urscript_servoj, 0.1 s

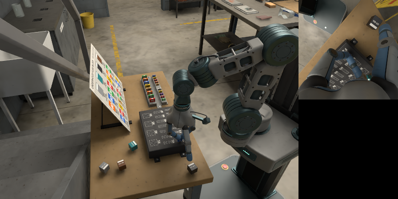R joints -18 48 -18 141 0 57 -15, 401 -57 74, 0 0 -100, 96 -27 0, 0, tips 0 -9 155, 111 0 148, 0 6 153, -111 0 148. Torso joints 551. Base. Camera 760 437 745, -33 -71 -62, -89 46 -5
servoj([-0.3090, 0.8368, -0.3058, 2.4627, 0.0044, 0.9871, -0.2577])
rq_move(255)
set_thumb([0.000, -0.009, 0.155])
set_index([0.111, 0.000, 0.148])
set_middle([0.000, 0.006, 0.153])
set_ring([-0.111, 0.000, 0.148])
set_torso([0.551])
set_base([0.000, 0.000, 0.0000])

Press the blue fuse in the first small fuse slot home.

servoj([-0.3076, 0.9262, -0.3114, 2.4132, 0.0044, 1.0393, -0.3477])
rq_move(233)
set_thumb([0.000, -0.020, 0.157])
set_index([0.121, 0.000, 0.140])
set_middle([0.000, 0.018, 0.157])
set_ring([-0.121, 0.000, 0.140])
set_base([0.000, 0.000, -0.0001])
